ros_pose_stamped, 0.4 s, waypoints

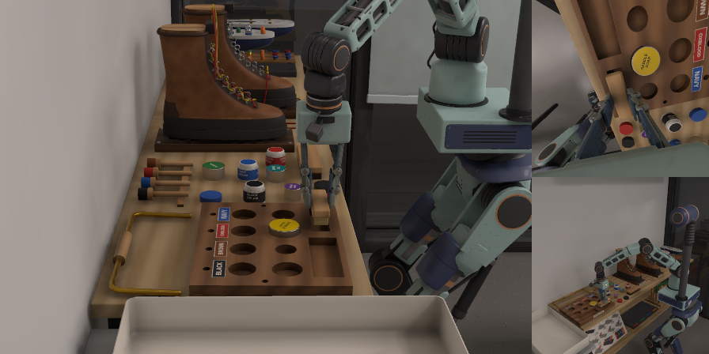R 389 457 80, 0 -10 -99, 100 -1 0, 31. Base. Camera 524 1905 687, -2 -93 -37, -100 2 1
pose: {position: {x: 0.3885, y: 0.4568, z: 0.0804}, orientation: {x: 0.709, y: 0.704, z: -0.037, w: 0.035}}
gripper: {position: 0.0307}
base: {forward: 0.0000, left: 0.0000, turn_left: 0.000}

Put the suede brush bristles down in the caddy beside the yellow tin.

pose: {position: {x: 0.3876, y: 0.4571, z: 0.0763}, orientation: {x: 0.708, y: 0.704, z: -0.038, w: 0.035}}
gripper: {position: 0.0226}
base: {forward: -0.0004, left: 0.0003, turn_left: 0.000}
